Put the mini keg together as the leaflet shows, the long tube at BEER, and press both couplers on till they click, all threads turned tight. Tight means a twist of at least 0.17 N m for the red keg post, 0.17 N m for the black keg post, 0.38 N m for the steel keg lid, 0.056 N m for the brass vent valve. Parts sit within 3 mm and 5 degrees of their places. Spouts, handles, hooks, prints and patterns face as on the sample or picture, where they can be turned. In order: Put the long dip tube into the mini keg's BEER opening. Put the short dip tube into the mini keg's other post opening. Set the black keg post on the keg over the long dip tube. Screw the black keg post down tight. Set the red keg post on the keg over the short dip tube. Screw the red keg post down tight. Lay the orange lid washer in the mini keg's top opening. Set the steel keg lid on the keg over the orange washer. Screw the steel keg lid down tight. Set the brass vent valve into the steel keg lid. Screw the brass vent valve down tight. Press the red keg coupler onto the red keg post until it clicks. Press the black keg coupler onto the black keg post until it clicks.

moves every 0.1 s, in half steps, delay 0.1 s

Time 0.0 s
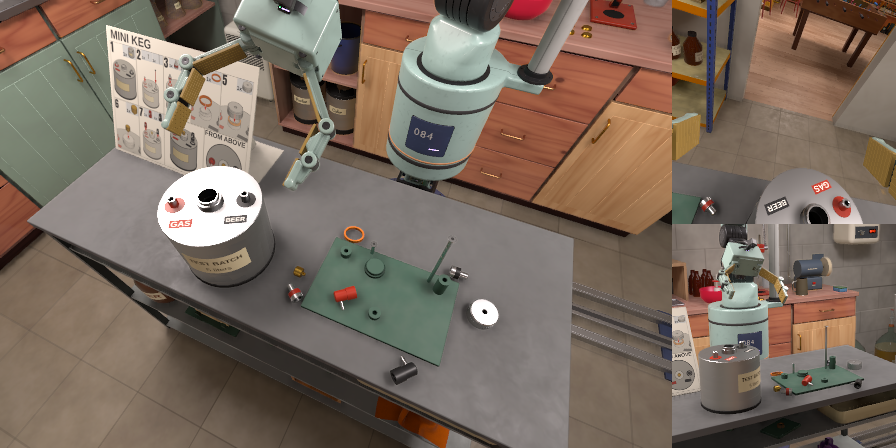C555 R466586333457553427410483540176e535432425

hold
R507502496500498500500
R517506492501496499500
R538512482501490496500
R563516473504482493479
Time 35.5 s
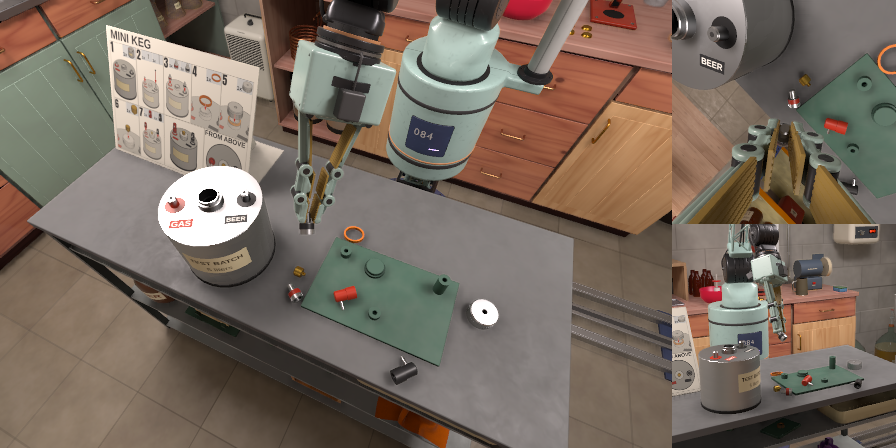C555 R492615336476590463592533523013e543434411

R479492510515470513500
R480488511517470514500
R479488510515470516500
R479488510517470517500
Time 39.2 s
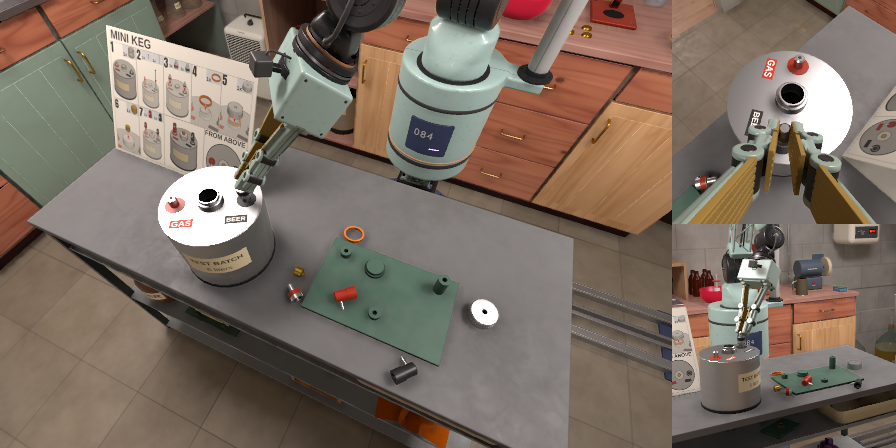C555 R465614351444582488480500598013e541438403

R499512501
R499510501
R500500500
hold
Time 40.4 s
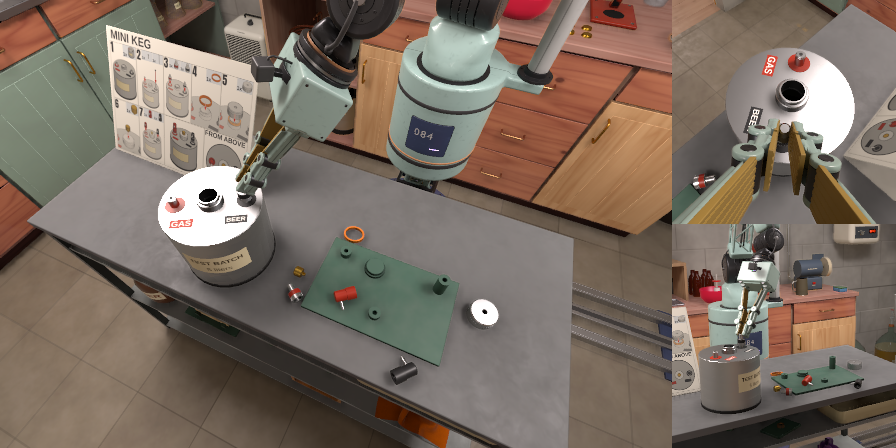C555 R465615351444582488479500598023e540439403

hold
hold
R499500499501500499500
R499500499501500496500
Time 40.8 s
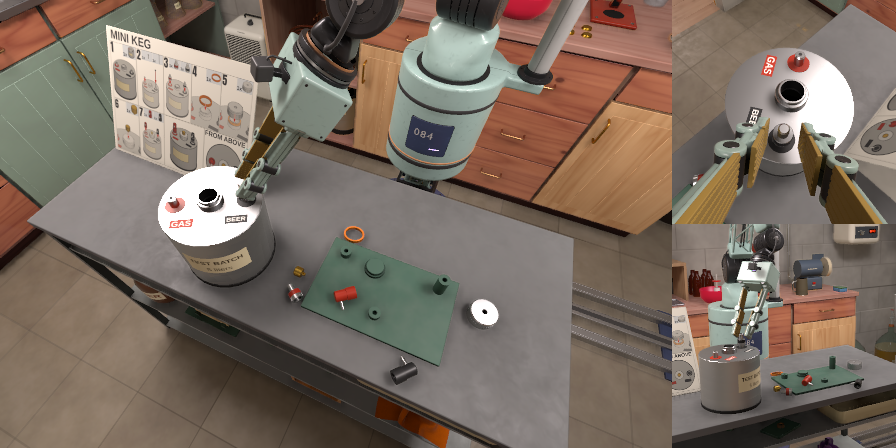C555 R465615351444582488479500598037e540439403

R499502501503502492500
R499502501504502487500
R497502500503500486500
R497502500503500483500
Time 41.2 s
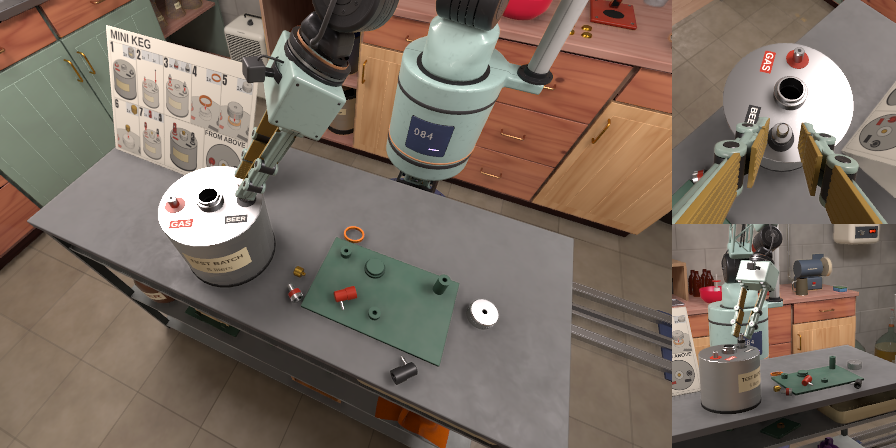C555 R464615351448585490480499598037e539438404

R496500499503500483500
R496502499503500483500
R497502500502500484500
R496502501503500486500
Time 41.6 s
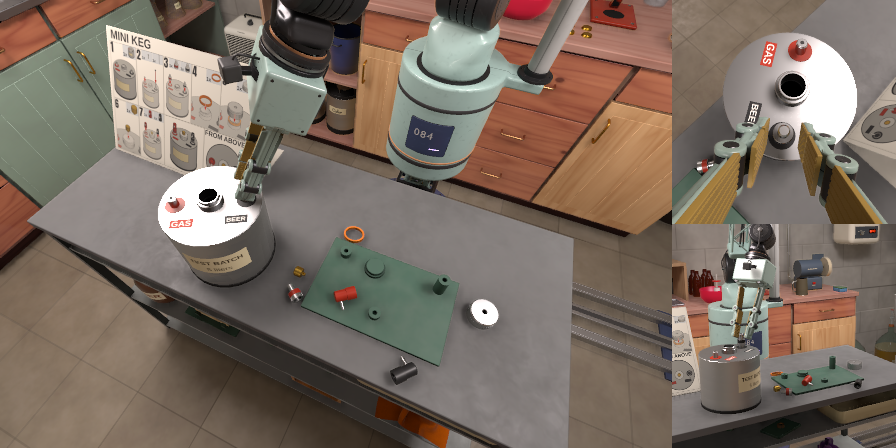C555 R463616351460591493480499598037e535438407

R497502497503498486500
R496506499502500484500
R494506500502500482500
R496506499503500480500
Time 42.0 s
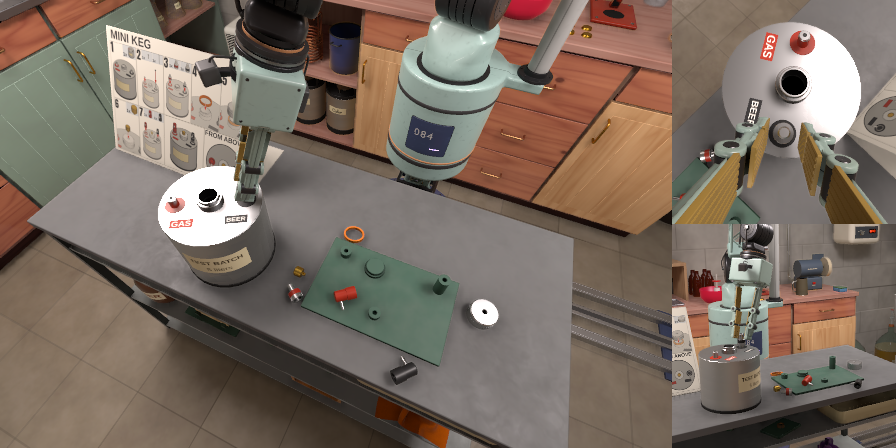C555 R462616351471595494480500598037e531440408

R497506500505500479500
R496508499505500476500
R494510497505498473500
R494510497505498476500
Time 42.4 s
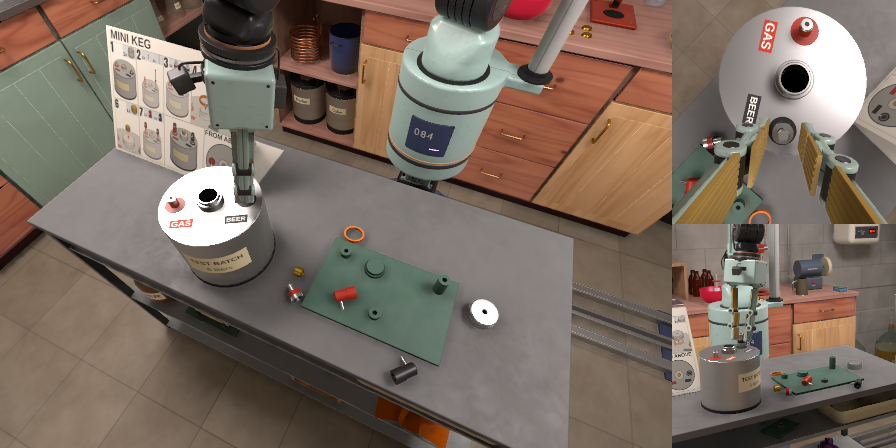C555 R461618351487599498480499598037e523443406

R496508499503500480500
R497506500502500487500
R500504500500492494496
R501502501500464497500
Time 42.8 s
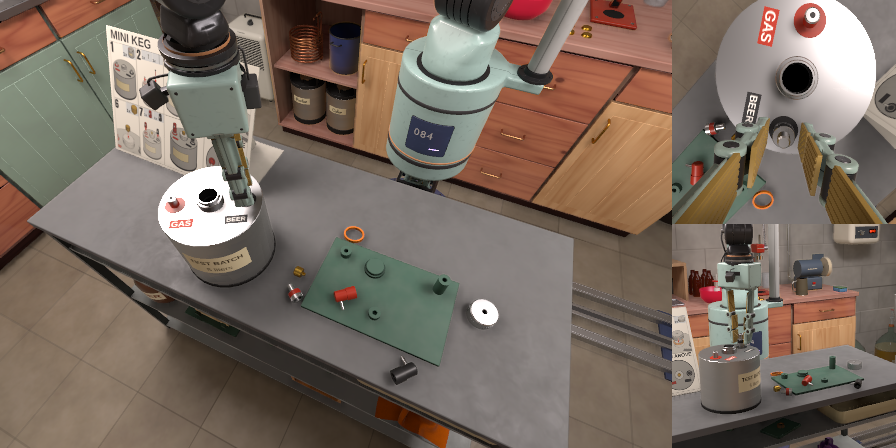C555 R461619350500600500479500598037e518447405

R499500501500436500500
R497500500500446500500
R501500499500476500500
R500500500
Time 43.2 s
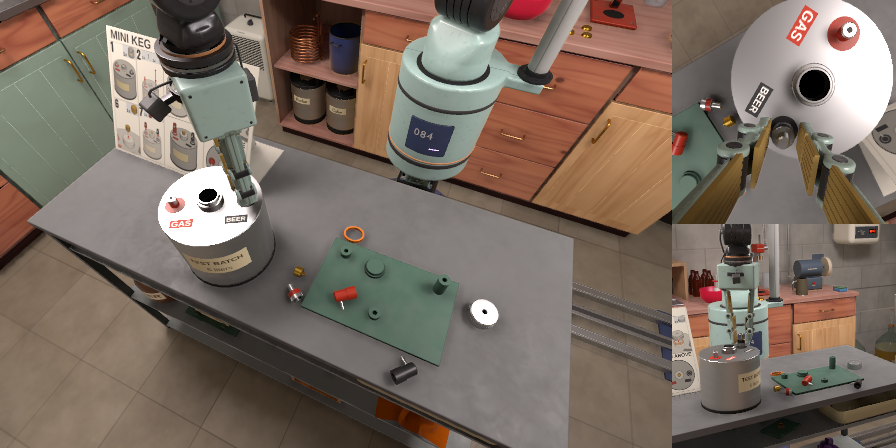C555 R461619350500600500446500584033e518447404

R500500500500500500483
hold
hold
hold
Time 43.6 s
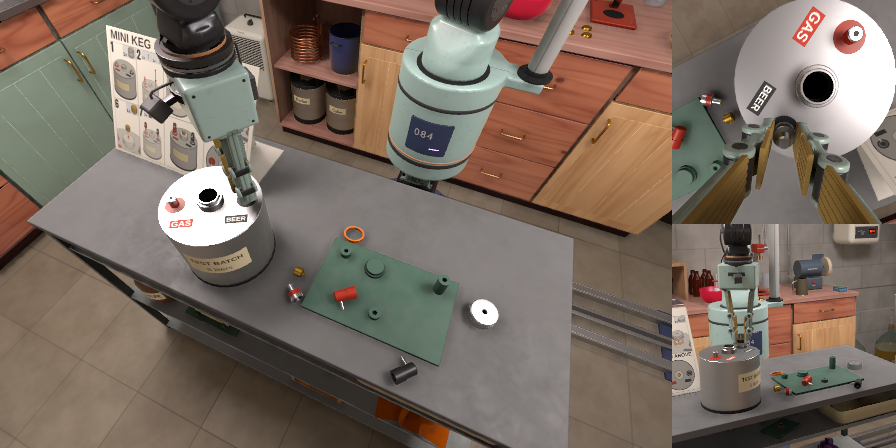C555 R461619350500600500445500584024e518447404

hold
hold
R500500500500534500500
R500500500500568500500
R500500500500580500500
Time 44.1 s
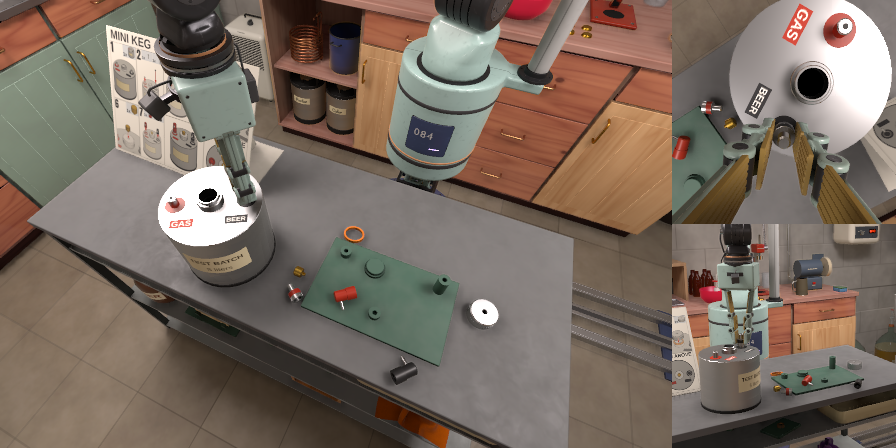C555 R461619350500600500469500595024e518447405

R500500500500578500500
R500500500500578500500
R500500500500580500500
R500500500500580500500
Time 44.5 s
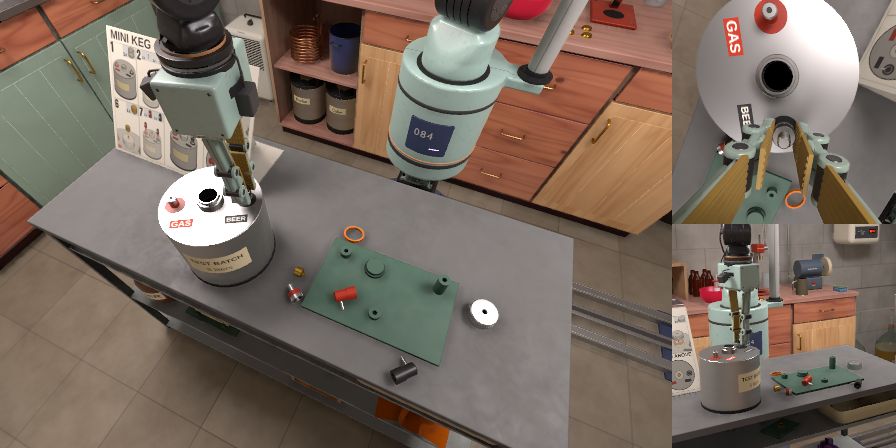C555 R461619350500600500528500596024e517447405

R500500500500578500500
R500500500500578500500
R500500500500578500500
R500500500500580500500
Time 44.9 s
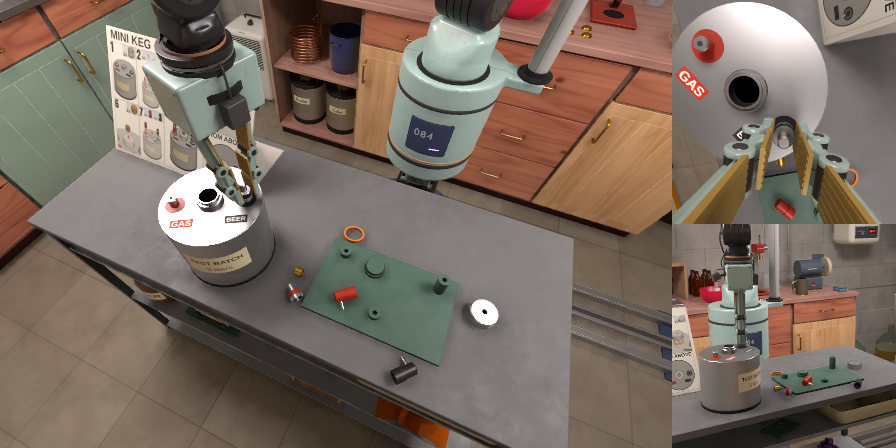C555 R461619350500600500573500569024e518447405

R499500499500580500500
R499500499500578500500
R499500499500578500500
R499500499501578501500
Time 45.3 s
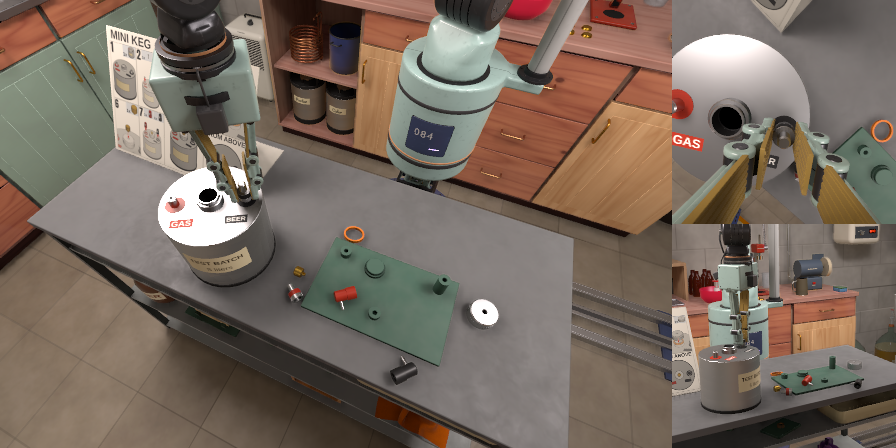C555 R461619350500600500600500508024e517447405

R499500499500578500500
R499500499500580500500
R499500499500580500500
R499500499500578500500
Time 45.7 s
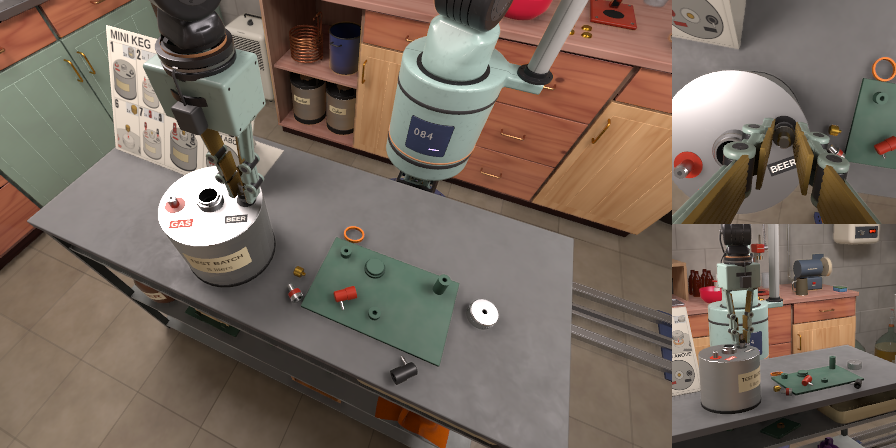C555 R461620350500600500586500449024e518447404

R499500499500578500500
R499500499500580500500
R499500499500580500500
R499500499499578501500
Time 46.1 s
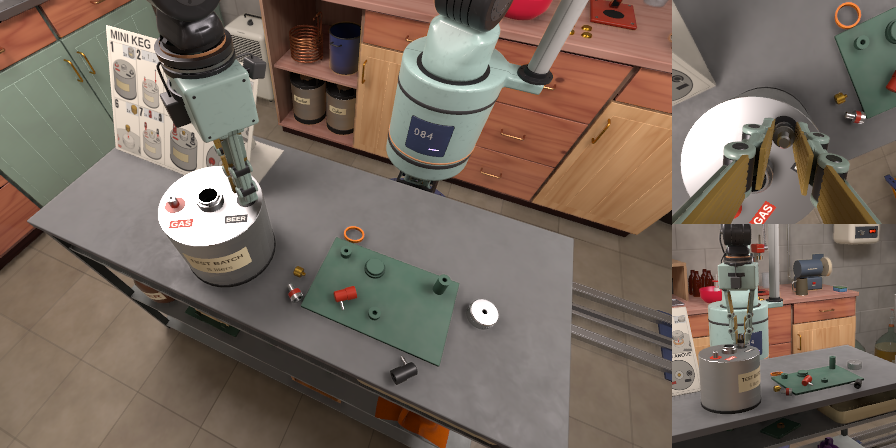C555 R461620350501600500542500409024e517447404

R499500499501578501500
R497500500500578500500
R499500499500580500500
R497500500501580501500
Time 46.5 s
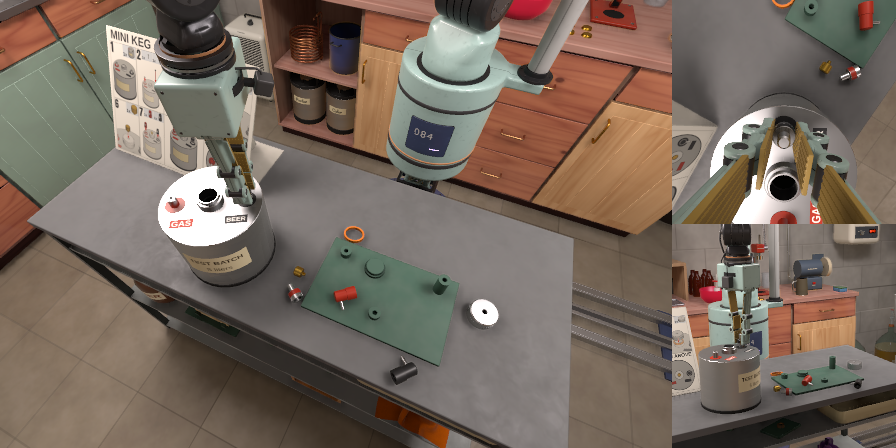C555 R461620350501600500483500401024e517447404

R499500499500578500500
R497500500499578501500
R500500500501578501500
R500500500501578501500
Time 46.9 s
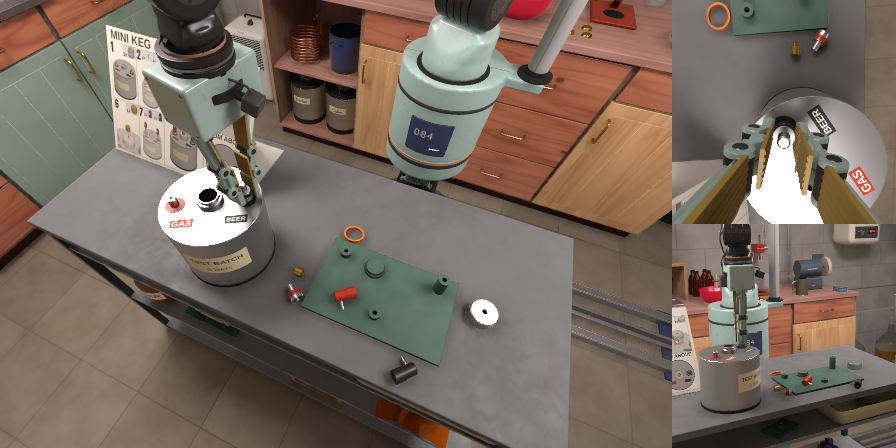C555 R461620350500600500436500423024e517447404

R500500500500580500500
R499500501500580500500
R499500501500578500500
R499500501500578500500
